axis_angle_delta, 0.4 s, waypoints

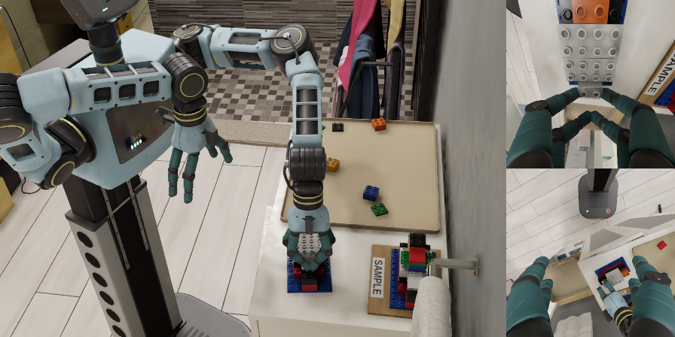R 338 -85 285, 0 0 -100, 0 100 0, 112, tips 19 -66 131, 19 66 131, -19 66 131, -19 -66 131. L 540 -26 83, 12 -24 -96, 85 52 -2, 24, tips 19 20 129, 19 -21 131, -19 -4 128, -19 6 128. Base. Camera 984 -759 1062, -47 61 -64, 83 55 -8

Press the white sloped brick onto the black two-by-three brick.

right position: 0.0 0.0 0.0; rotation: -0.22 -0.97 0.04 0.1
left position: -0.1 0.2 -0.6; gripper: 1.0; thumb: 0.0 -2.9 -1.5; index: 0.0 4.7 -3.4; middle: 0.0 3.5 -3.1; ring: 0.0 -3.6 -3.1
base: 0.0 0.0 0.0
